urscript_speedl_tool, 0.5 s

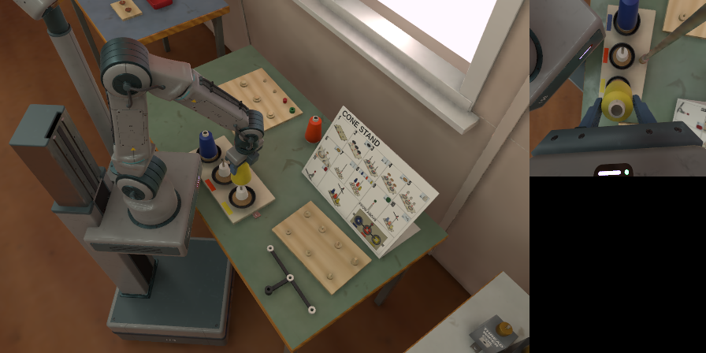R -76 1013 758, -16 97 15, 69 0 72, 54. Base. Camera 1236, 0 82 58, 100 0 0

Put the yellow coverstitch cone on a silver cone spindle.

speedl(in_tool([-0.012, -0.003, 0.055, 0.00, 0.00, 0.00]), a=5)
rq_move(154)
set_base([0.000, 0.000, 0.000])
